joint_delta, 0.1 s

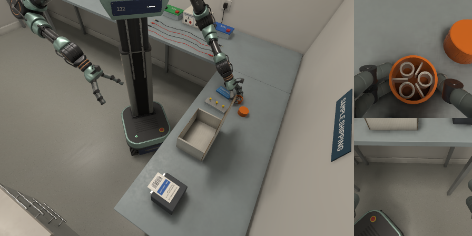R joints -46 50 137 47 -33 71, 328 -201 190, 53 52 -67, 71 -71 0, 126, tips 0 -75 146, 12 74 147, -12 74 147. L joints -18 34 88 -4 -42 151, 424 538 25, 51 43 -75, 64 -77 0, 48, tips 0 33 145, 12 -31 147, -12 -32 147. Torso joints 881. Base. Camera 1029 -156 882, -53 25 -81, 33 94 7

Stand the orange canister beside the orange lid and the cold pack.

L501502498502501499485t500490498i500508499m500508499
